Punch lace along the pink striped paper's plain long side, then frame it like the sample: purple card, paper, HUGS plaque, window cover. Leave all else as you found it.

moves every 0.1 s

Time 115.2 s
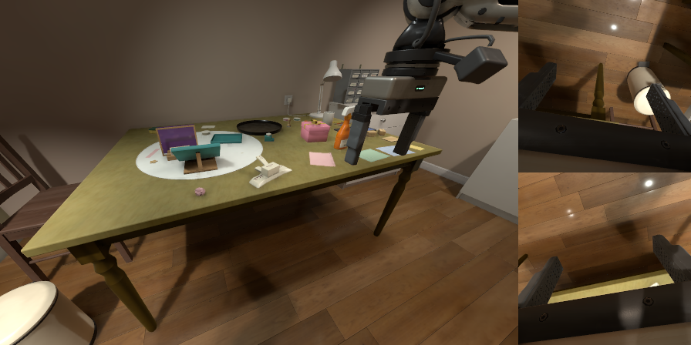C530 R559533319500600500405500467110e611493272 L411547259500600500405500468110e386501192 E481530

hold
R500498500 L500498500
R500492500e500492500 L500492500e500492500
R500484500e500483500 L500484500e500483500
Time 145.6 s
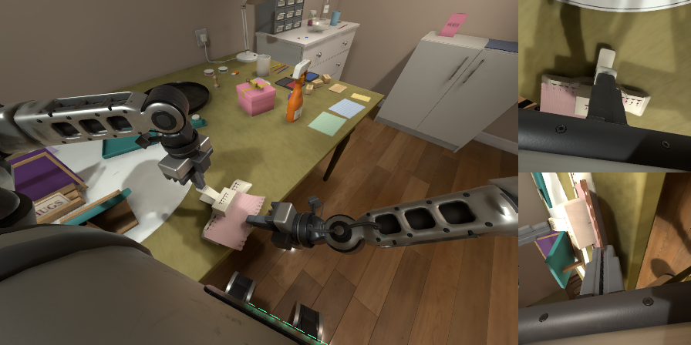C550 R498601295420548535544588481002e601533269 L466592314499600500540501592000e396538298 E523550

R492501482e492498506
R491501486
R492501490
R495500495
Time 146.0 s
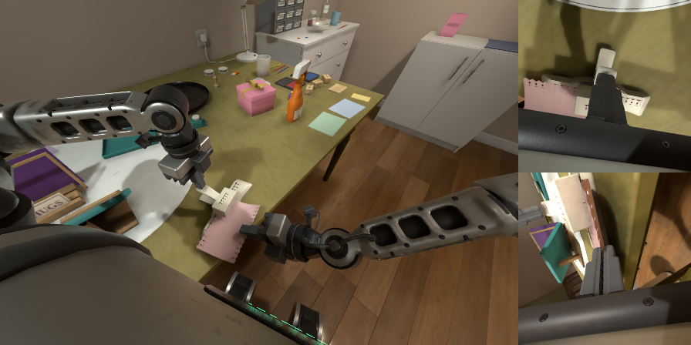C550 R494601288419548534544588482002e597533271 L466592314499600500539500592000e396538299 E523550

R498500499
hold
hold
L500502500
R499500500 L500503500
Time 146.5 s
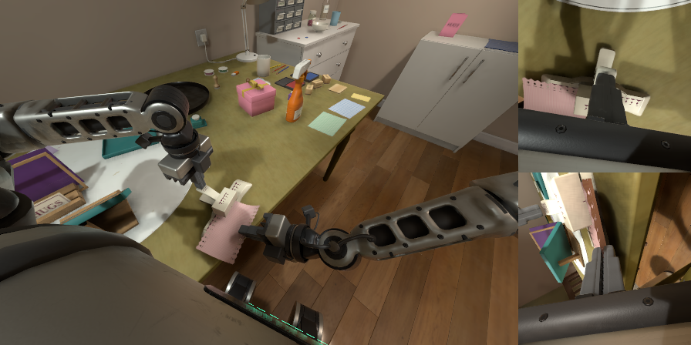C550 R494601288419548534544588482002e597533272 L466592314499600500539500592000e396538299 E523550

hold
hold
hold
L500504500
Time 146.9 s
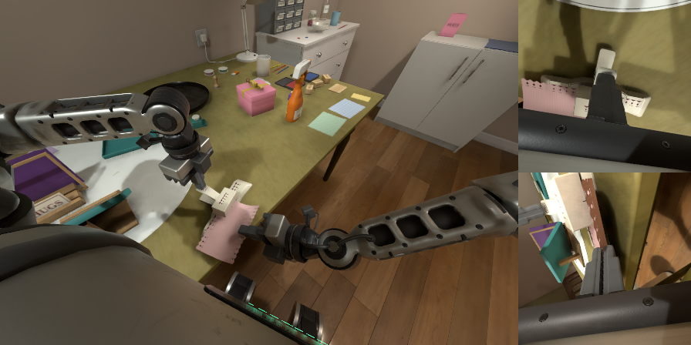C550 R494601288419548534544588481002e597533272 L466593314500600500539500592000e396538299 E523550

L499508500
L499510500
L499514500
L499516500
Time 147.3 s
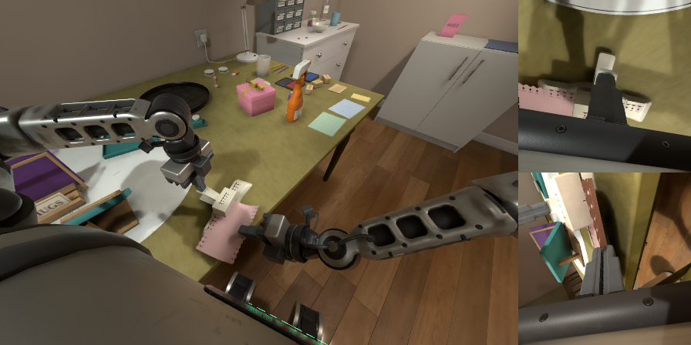C550 R494601288419548534544588482002e597533272 L466595315499600500539500592000e396538298 E523550

L500517499
L500521499
L500524499
L501525499
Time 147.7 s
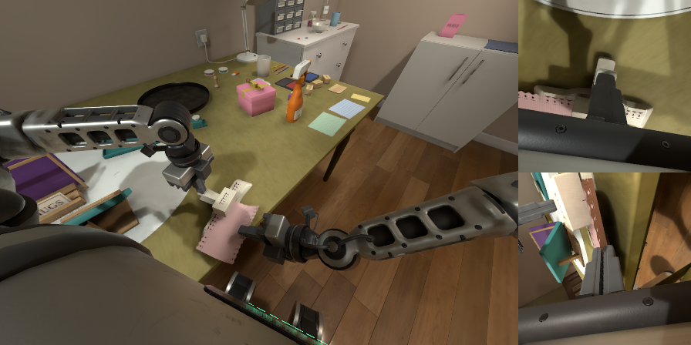C550 R494601288419548534544588482002e597533272 L465598315499600501539500592000e396539298 E523550

L502522498
hold
L502517498
L503512498
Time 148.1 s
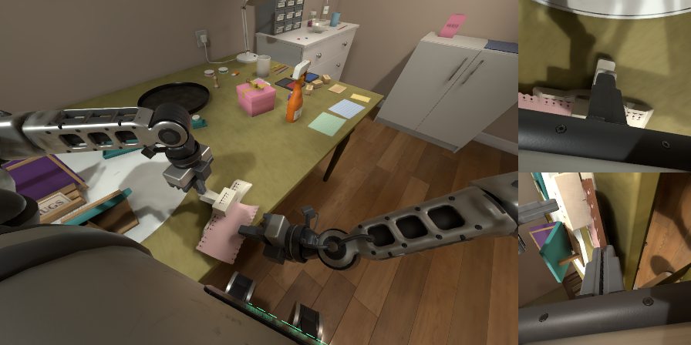C550 R494601289419548534544588482002e597533272 L465599316499600501539499592000e395539298 E523550

R500500501 L503505498
L504496498
L504490498
L504489499
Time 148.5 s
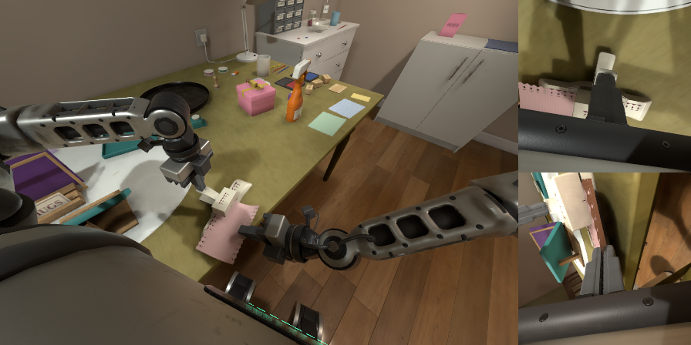C550 R494601288419548534544588482002e596533272 L466594315499600500539500592000e396538298 E523550

R501500500 L502489500
R504500498 L501491500
R508499496 L501489500
R512499495 L500489500
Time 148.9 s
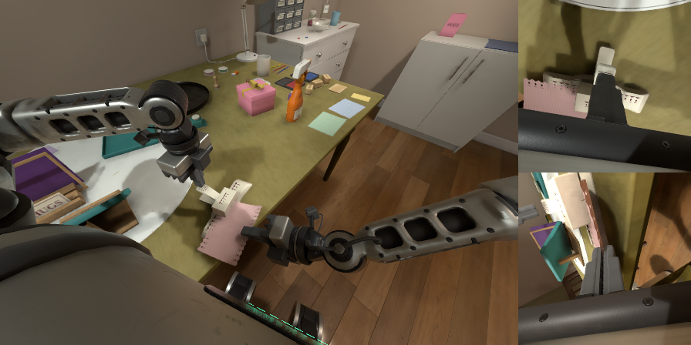C550 R495601287419548534544588481002e599533270 L466590314499600500539500592000e396538299 E523550

R514498494 L500491500
R515495494501500502500 L500494500
R514490495502501505500 L500498500
R510483495503500508500
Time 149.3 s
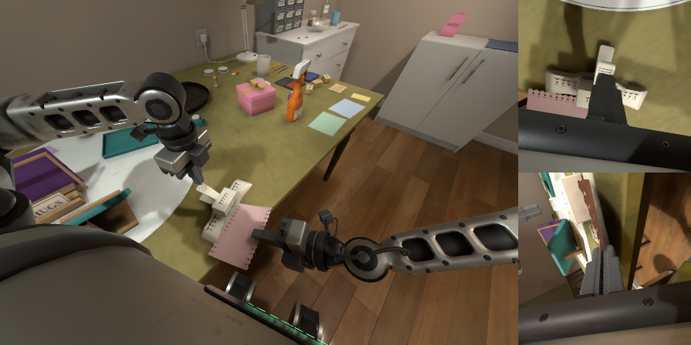C550 R502597285417543536539590483002e607534263 L466587314500600500539500592000e396537299 E523550

R507478496504500510500e526518469
R506480497504500510500e520520470
R505486498504500508500
R503493499
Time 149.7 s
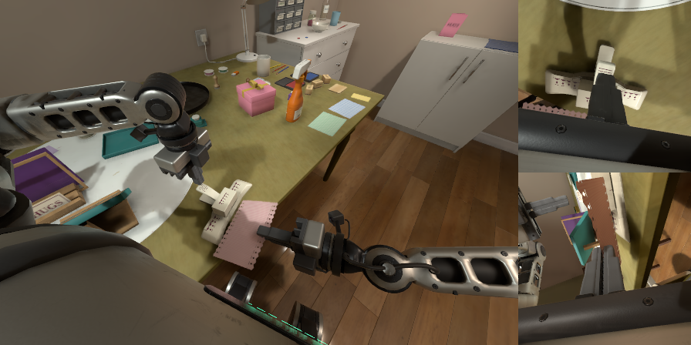C550 R505590283412530538528595489002e616542251 L466587314500600500539500592000e396537299 E523550

hold
hold
R500500500
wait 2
L498500507501497499500
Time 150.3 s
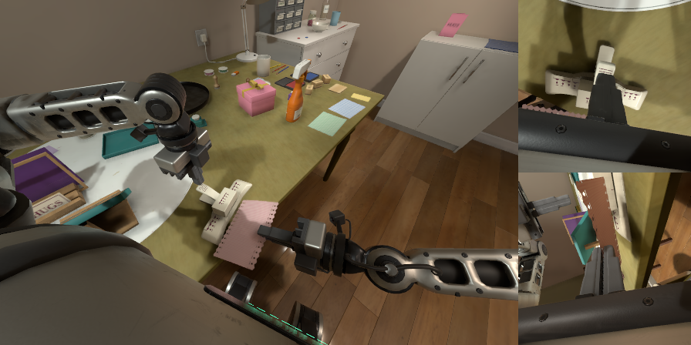C550 R505589283412530538527595489002e617542249 L466587315500600500539500592000e396537299 E523550

L495499515502492499500
L491498528504484499500
L488496541505477499500
L483496548506473499500
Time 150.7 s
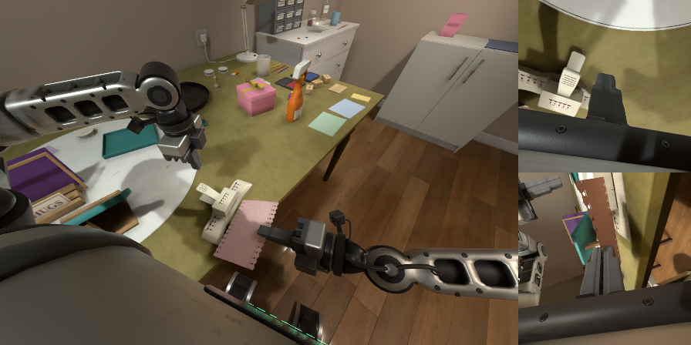C550 R505589283412530538527595489002e617542249 L462586329500600506512494599000e395536298 E523550

L479496548507470499530
L476495546507469498500
L475496544506469498500
L473497541506469498500
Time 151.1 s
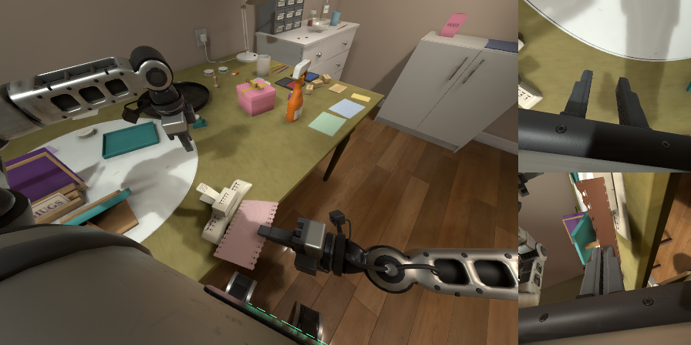C550 R505589283412530538528595489002e617542250 L453584347498599514471486595030e395535298 E523550

L472497538506469497500
L470498535505468496500e500495501
L470500533505468496500
L468501532506469496500
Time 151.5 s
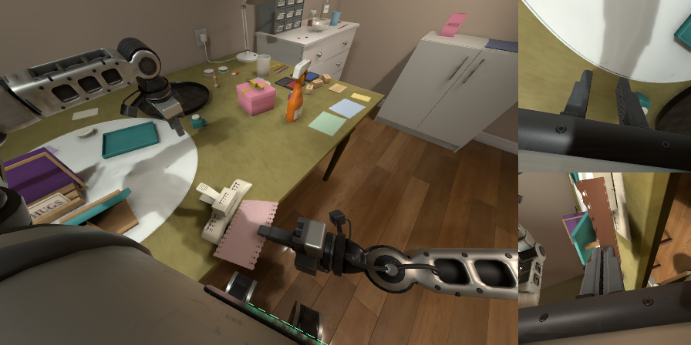C550 R505589283412530538527595489002e617542250 L438584365495598521426483565030e395534298 E523550

L467503531506469496500
L466505530505469495500
L466507528506470495500
L465510527507470495500
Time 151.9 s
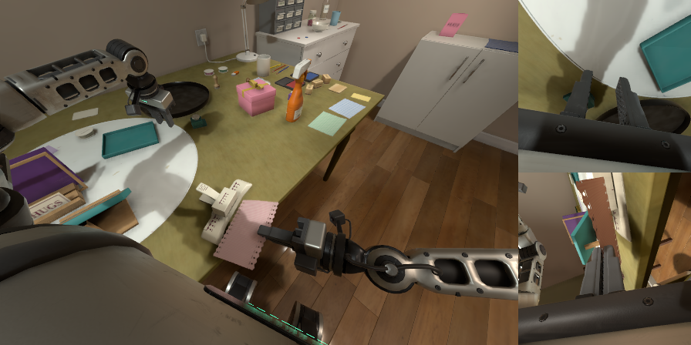C550 R505589283412530538527595489002e617542250 L423586378491596525404486522030e396535299 E523550

L463512528507469495500
L462514528507469495500
L462517527507470495500
L464518525508473496500
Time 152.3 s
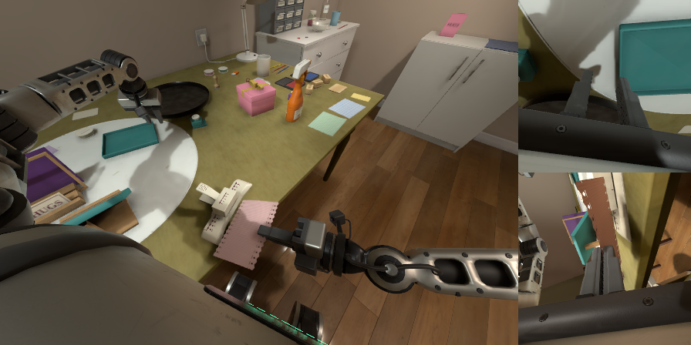C550 R505589283412530538528595489002e617542250 L406593390486594530403494475030e399539302 E523550

L468518522507476497500
L477513516506482497500
L487508510504490498500
L494503505502496500500
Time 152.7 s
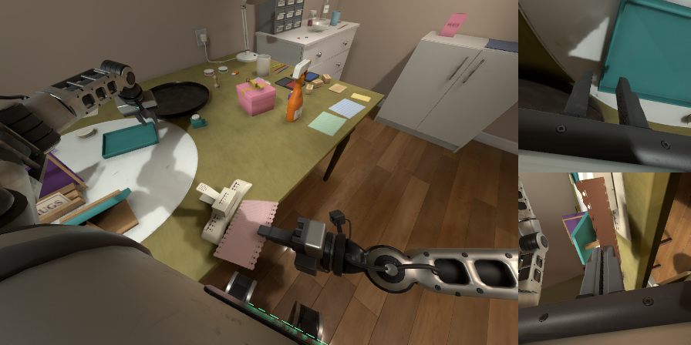C550 R505589283412530538528595489002e617542250 L398598395483593533411500454030e404542306 E523550

hold
L501500500500500500500
hold
L500501500
L500505500
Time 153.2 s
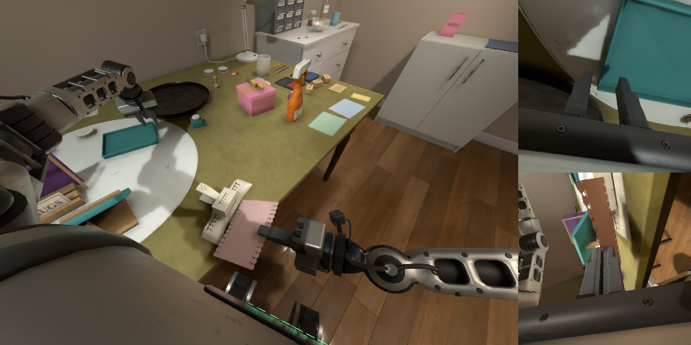C550 R505589283412530538527595489002e617542250 L397598396482593533412500453030e404542306 E523550

L500510501
L499514502
L499515502
L500514501
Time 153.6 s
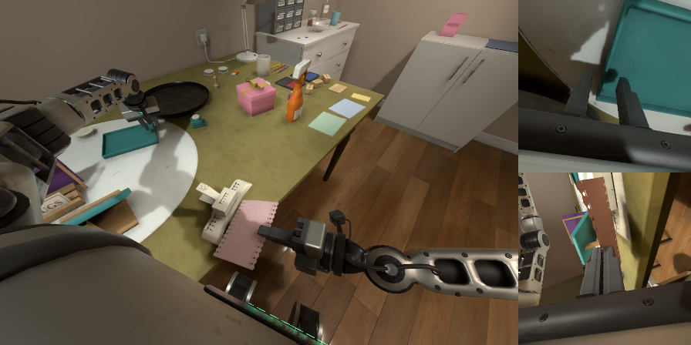C550 R505589283412530538527595489002e617542250 L397604397482593533412500453030e406544307 E523550

L500511501
L499506500
L500502500
hold
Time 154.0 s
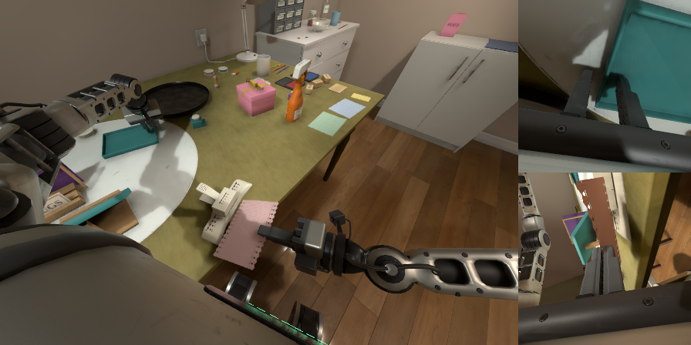C550 R505589283412530538527595489002e617542250 L397607397482593533412500453030e407545307 E523550

L500500500500500500496
hold
L500500500500500500496
hold
